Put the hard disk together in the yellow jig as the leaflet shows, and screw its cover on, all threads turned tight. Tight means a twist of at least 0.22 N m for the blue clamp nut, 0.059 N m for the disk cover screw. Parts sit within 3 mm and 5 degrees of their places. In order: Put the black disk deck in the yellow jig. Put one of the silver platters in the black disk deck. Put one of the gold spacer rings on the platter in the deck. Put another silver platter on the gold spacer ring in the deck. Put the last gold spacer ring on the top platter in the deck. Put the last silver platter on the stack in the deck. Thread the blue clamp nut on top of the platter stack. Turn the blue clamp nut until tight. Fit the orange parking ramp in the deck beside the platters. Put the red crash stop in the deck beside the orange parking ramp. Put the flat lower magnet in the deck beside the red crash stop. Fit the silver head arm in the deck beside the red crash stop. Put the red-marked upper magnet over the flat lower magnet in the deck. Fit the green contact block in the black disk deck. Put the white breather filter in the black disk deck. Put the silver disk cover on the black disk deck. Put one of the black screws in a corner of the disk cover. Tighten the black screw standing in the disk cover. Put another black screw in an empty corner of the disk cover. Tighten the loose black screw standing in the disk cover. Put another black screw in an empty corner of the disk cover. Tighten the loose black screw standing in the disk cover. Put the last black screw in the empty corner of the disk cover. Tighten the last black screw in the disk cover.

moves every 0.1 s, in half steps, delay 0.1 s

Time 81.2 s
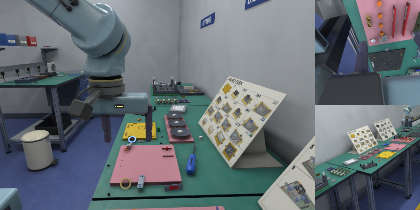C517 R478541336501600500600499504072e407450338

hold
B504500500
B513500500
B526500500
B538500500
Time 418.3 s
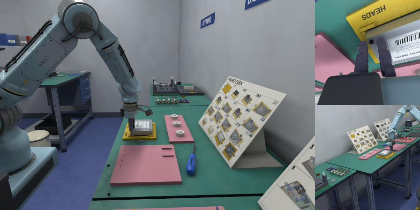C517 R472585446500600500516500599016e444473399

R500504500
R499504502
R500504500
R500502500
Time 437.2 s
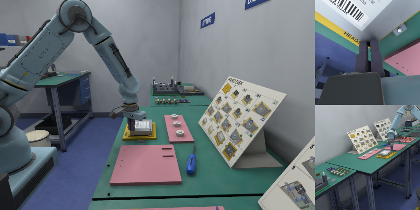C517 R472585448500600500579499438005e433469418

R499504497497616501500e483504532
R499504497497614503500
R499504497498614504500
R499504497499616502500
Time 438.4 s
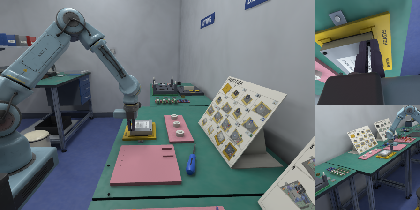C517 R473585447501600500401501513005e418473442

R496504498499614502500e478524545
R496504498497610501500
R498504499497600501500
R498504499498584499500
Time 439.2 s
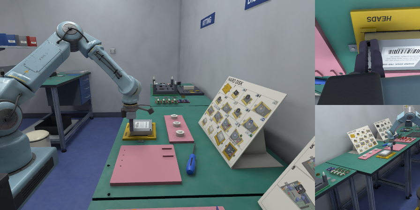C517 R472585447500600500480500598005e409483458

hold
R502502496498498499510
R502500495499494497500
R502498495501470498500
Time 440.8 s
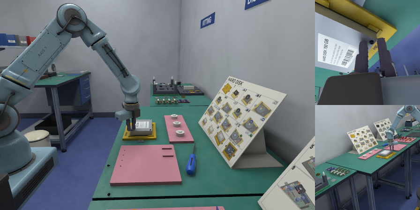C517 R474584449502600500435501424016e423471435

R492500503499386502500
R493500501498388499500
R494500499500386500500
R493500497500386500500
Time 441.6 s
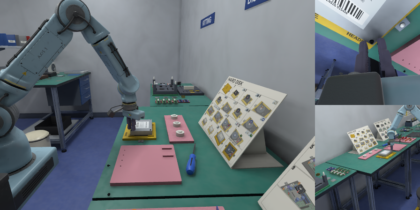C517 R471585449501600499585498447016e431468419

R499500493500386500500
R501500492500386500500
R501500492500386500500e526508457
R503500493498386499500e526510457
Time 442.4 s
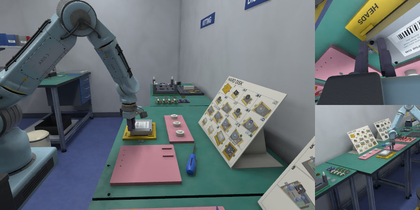C517 R471585446502600499538500592016e441472403

R507502499500418500500
R504502500500440500500
R501502503500464500500
R501502503500482500500
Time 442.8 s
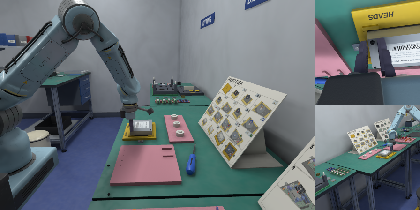C517 R472586446502600500485500599016e445474397

hold
hold
hold
R498500504499502502495
R498500505498500504484
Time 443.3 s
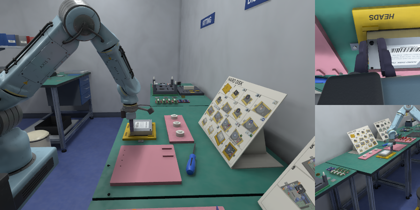C517 R473586446502600500480500598016e445475397

hold
R499500502
hold
R500500500500506500500
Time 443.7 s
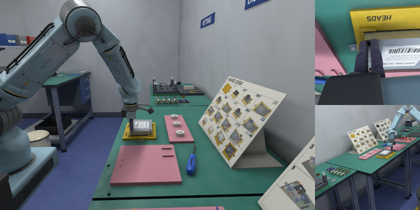C517 R472586447500600499480501598005e446475397

R498502499500530500500
R498502499498558499500
R498502499498586499500
R498502499500604500500
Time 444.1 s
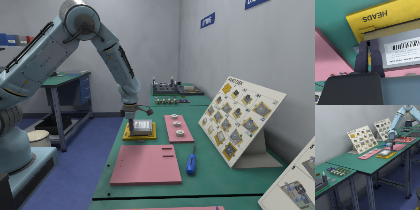C517 R472586447500600499510501599005e444474399

R497502501500612500500
R497502501500614500500
R497502501497614501500e483492532
R497502501497614501500
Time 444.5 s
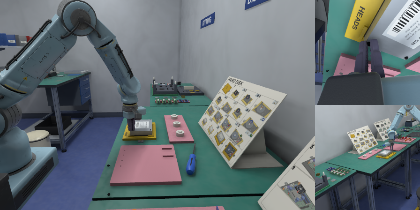C517 R472586447500600500575500566005e440471406

R499502502498616499500
R499502502498614499500
R500502500499614502500
R500502500499614502500
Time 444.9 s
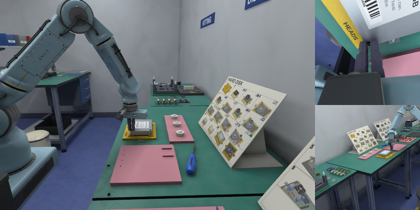C517 R472586448500600500597500476005e435470414

R500502500497614501500
R500504500497616501500
R500504500497614501500
R501504498499614502500
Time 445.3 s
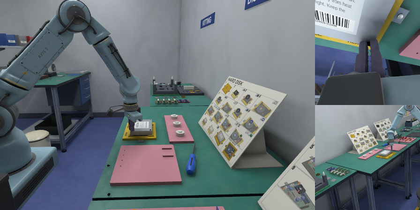C517 R472585448500600500545500411005e431469421

R501504498499616502500
R499504497499614502500
R499504497497614501500e482508536
R499504497497614501500
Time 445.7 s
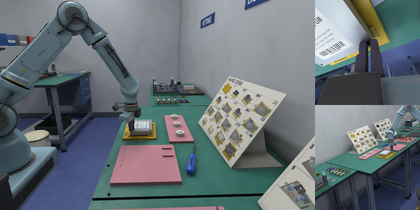C517 R473585448501600500461500408005e426470429

R499504497499614502500
R499504497499616502500
R499504497499614502500
R497504497499614502500
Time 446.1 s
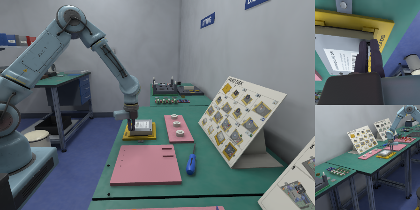C517 R473585448501600500408500460005e421472438

R497504497499612502500
R497504497497612501500
R496504498497614501500
R496504498498612499500e477528547
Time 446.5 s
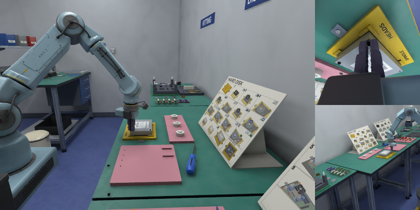C517 R473585447500600499415500552005e415476448

R496504498498602499500
R498504499498584499500
R498504499497560501500
R498504499500536500500
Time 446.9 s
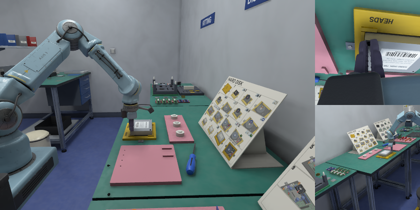C517 R473585447501600499469501595005e410481457

R498504499500516500500
hold
hold
R502502496500500500510
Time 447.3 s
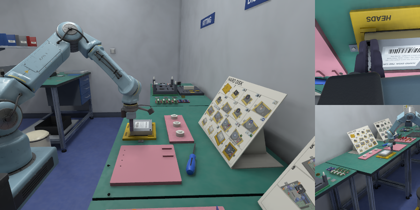C517 R472585447501600500480501598005e409483459

R502500495499496497500
R502498495499474497500
R502498496500448500500
R505498498500424500500
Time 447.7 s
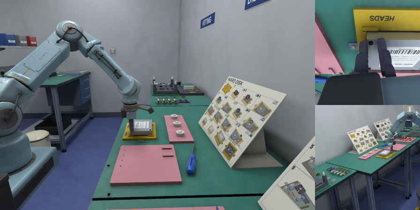C517 R473584446502600499468501595016e409482458

R505500502500406500500
R505500504500402500500e527474455
R506500507500400500500
R504498506500400500500
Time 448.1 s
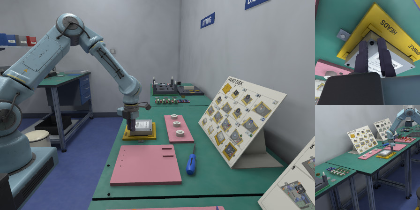C517 R474585447502600500420502560016e414477450

R501498507500400500500
R499500506500402500500
R499500506500404500500
R499500506500414500500
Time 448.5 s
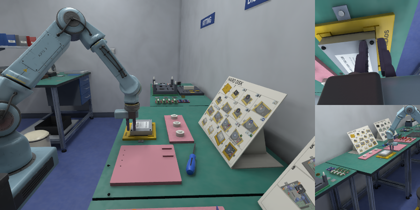C517 R474585448502600500402502480016e419473441

R498500504500426500500
R497502503498448499500
R496502498498468499500
R498502499500486500500
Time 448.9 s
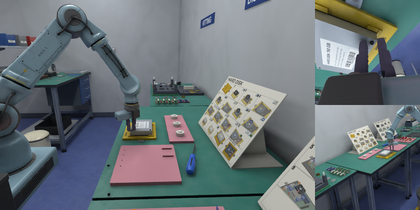C517 R474585449502600500423501437016e422471436

hold
R500500500499500502500
hold
R500500500500500500500
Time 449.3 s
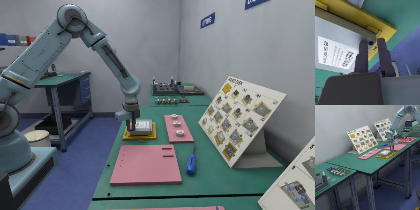C517 R474585449501600500425501434016e422471436

hold
R500500500500500500495
R498500499
R497500497500500500485
R497500497
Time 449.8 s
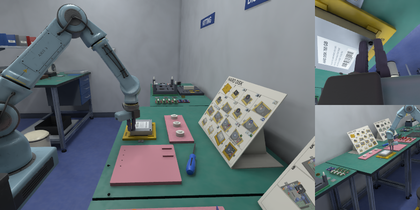C517 R473585449501600500425501434009e422471436

hold
R498500499
R498500499500502500500
R498500499500514500500
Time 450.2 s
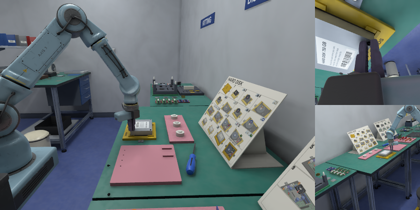C517 R473585448501600500425501434005e422471435

R499502497500530500500
R501502498499542502500e496504509
R501502498499550502500
R501502498500556500500
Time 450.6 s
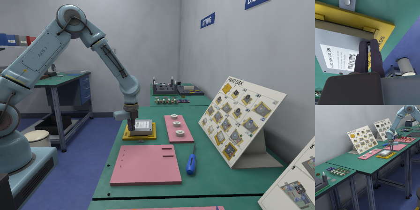C517 R473585448501600500414501449005e421471437

R499502497500556500500
R499502497500556500500
R499502497500556500500
R499502497500548500500
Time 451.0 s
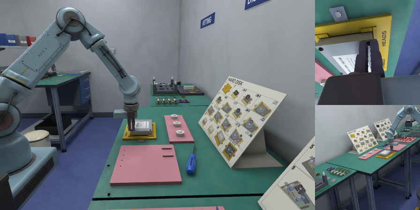C517 R473585448501600500400501494005e419473441

R499502497500540500500
R499502497500530500500
R498502499500518500500
R500502500499508502500
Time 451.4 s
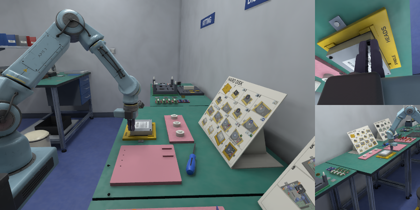C517 R473585448502600500402502521005e417474444

hold
hold
R500502500498510499500
R501502498498520499500
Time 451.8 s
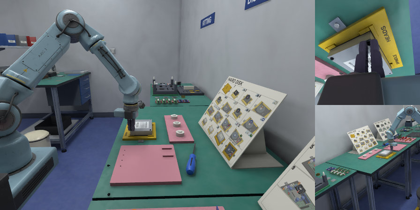C517 R473585448501600500403501523005e417474445

R501502498501522498500
R500502500501518498500
R500502500500510500500
hold
